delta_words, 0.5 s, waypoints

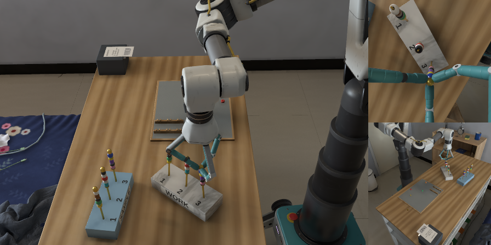R 16 796 692, 1 100 0, 99 -1 -17, 8, tips 0 -10 167, 10 6 167, -9 5 167. Base. Camera 1729, -2 66 75, 100 4 0

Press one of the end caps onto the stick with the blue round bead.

R right 8 tipaway 0 close 8t500503498i496498498m503498499
